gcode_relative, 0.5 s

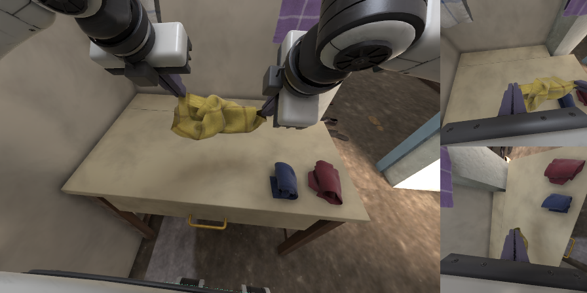R 477 -72 1053, 61 6 -79, -79 0 -61, 2. L 484 135 1086, 61 -6 -79, -1 -100 7, 2. Base. Head 6 49. Camera 148 8 1287, 66 7 -75, 10 -100 0

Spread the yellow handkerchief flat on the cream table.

T1 G91 G1 X-14.9 Y0.3 Z73.5 A0.0 B0.0 C0.0 S5.1
T2 G91 G1 X-14.8 Y0.4 Z74.1 A0.0 B0.0 C0.0 S0.8
